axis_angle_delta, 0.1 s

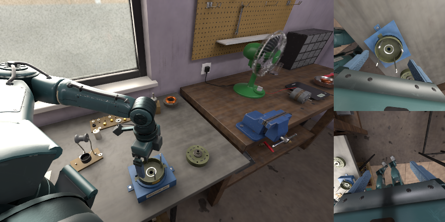R 351 -261 333, 1 0 -100, -37 -93 0, 110. L 323 267 131, 0 0 -100, 97 25 0, 110. Base. Camera 101 48 577, 66 44 -61, 55 -83 0

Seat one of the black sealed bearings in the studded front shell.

right position: 0.0 0.0 0.0
left position: 1.3 3.0 3.3; rotation: -0.07 -0.06 1.00 0.3; gripper: 7.0
base: 0.0 0.0 0.0
